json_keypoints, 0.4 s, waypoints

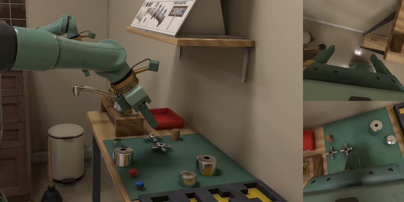R 570 -368 101, 58 0 -81, 0 -100 0, 0. L 473 307 120, 34 0 -94, 0 -100 0, 110. Base. Camera 299 -1183 385, 30 92 -25, 95 -30 4
{"right": {"points": [500.6, -368.4, 198.4, 570.2, -357.9, 100.7, 570.3, -377.9, 100.7]}, "left": {"points": [432.1, 307.0, 233.2, 472.9, 241.7, 120.5, 473.4, 371.7, 120.4]}, "base": [0.0, 0.0, 0.000]}

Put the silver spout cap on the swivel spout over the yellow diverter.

{"right": {"points": [516.7, -430.4, 180.0, 586.1, -419.9, 82.2, 586.2, -440.2, 82.2]}, "left": {"points": [432.2, 308.8, 232.4, 473.0, 243.4, 119.8, 473.6, 373.4, 119.5]}, "base": [0.0, 0.2, 0.000]}
